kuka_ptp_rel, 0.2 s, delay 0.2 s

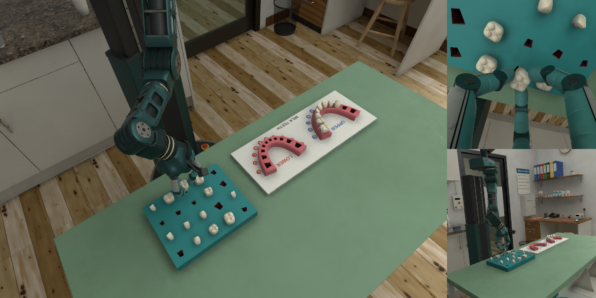R joints 62 25 73 38 -114 69, 329 -338 79, 3 -4 -100, -51 -86 2, 21, tips 0 -18 152, 17 10 152, -17 10 152. Torso joints 806. Base. Camera 702 -605 776, -39 48 -78, 83 56 -7

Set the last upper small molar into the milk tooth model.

PTP_REL {A1 -5.85, A2 -0.29, A3 3.69, A4 -3.74, A5 0.69, A6 -8.96}
GRIP(6.6)
